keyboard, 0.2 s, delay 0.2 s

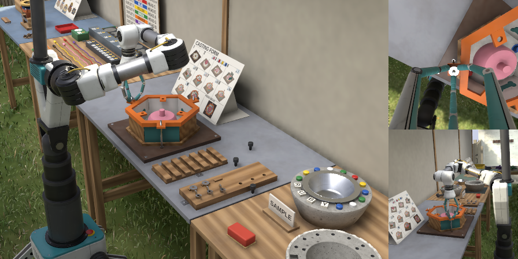R -283 1004 2185, 0 100 0, 52 0 -85, 23, tips 0 -17 199, 16 9 199, -16 10 199. Base. Camera 1138, 0 47 88, 100 1 0

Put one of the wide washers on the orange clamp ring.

> r1 w1 thumb 0 -3 0 index 5 2 1 middle -4 1 1
